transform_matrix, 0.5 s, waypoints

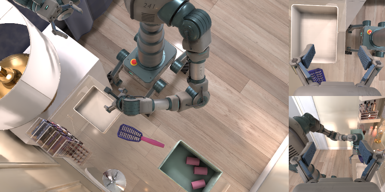R 339 -95 518, -20 98 -7, 98 19 -10, 96. L 417 112 128, 3 -55 -83, -100 -4 -1, 96. Camera 547 429 1531, -17 -15 -98, -65 76 0
right matrix: 0.088 0.976 -0.200 0.339 0.089 0.193 0.977 -0.095 0.992 -0.104 -0.070 0.518; gripper: 0.096
left matrix: 0.030 -0.999 0.032 0.417 -0.832 -0.043 -0.554 0.112 0.554 -0.010 -0.832 0.128; gripper: 0.096

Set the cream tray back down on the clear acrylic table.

right matrix: 0.087 0.976 -0.200 0.339 0.089 0.192 0.977 -0.095 0.992 -0.103 -0.070 0.518
left matrix: 0.029 -0.999 0.027 0.415 -0.832 -0.039 -0.554 0.138 0.555 -0.006 -0.832 0.164
